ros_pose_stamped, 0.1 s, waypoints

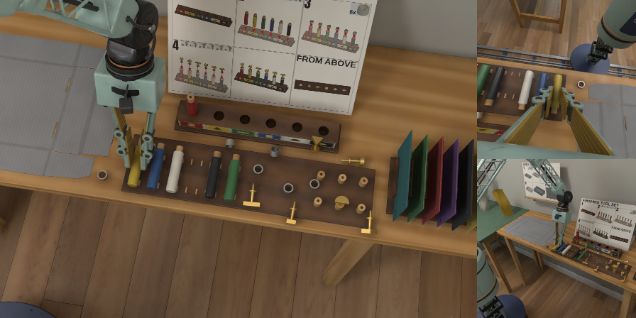R 591 -304 40, -42 -6 -91, -16 99 0, 20. Base. Camera 216 -661 1278, 33 11 -94, 31 -95 0
pose: {position: {x: 0.5913, y: -0.3039, z: 0.0401}, orientation: {x: 0.076, y: -0.973, z: 0.016, w: 0.217}}
gripper: {position: 0.0205}
base: {forward: 0.0000, left: 0.0000, turn_left: 0.000}

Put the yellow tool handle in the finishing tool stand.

pose: {position: {x: 0.5952, y: -0.3085, z: 0.0701}, orientation: {x: 0.086, y: -0.980, z: 0.044, w: 0.176}}
gripper: {position: 0.0000}
base: {forward: 0.0001, left: -0.0007, turn_left: 0.000}
